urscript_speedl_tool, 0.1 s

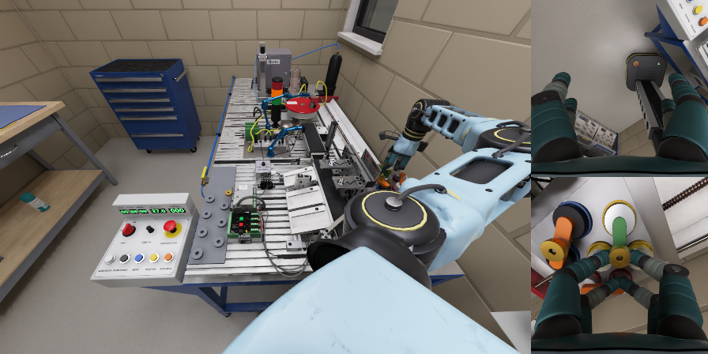R 485 462 505, 0 100 0, 48 0 87, 17, tips 19 -16 130, 19 17 131, -19 5 127, -19 -5 126. L -445 267 -68, 0 100 0, 70 0 72, 112, tips 19 66 131, 19 -66 131, -19 -66 131, -19 66 131. Base. Head -46 46. Camera 571, 0 72 70, 100 0 0

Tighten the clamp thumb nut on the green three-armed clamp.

speedl(in_tool([0.001, -0.017, -0.002, 0.01, -0.01, 1.05]), a=5) # right
rq_move(249) # right
set_thumb([0.000, 0.000, 0.000]) # right
set_index([0.000, 0.000, 0.000]) # right
set_middle([0.000, 0.000, 0.000]) # right
set_ring([0.000, 0.000, 0.000]) # right
speedl(in_tool([0.000, 0.000, 0.000, 0.00, 0.00, 0.00]), a=5) # left
rq_move(0) # left
set_thumb([0.000, 0.000, 0.000]) # left
set_index([0.000, 0.000, 0.000]) # left
set_middle([0.000, 0.000, 0.000]) # left
set_ring([0.000, 0.000, 0.000]) # left
set_base([0.000, 0.000, 0.00])
set_head([0.00, 0.00])
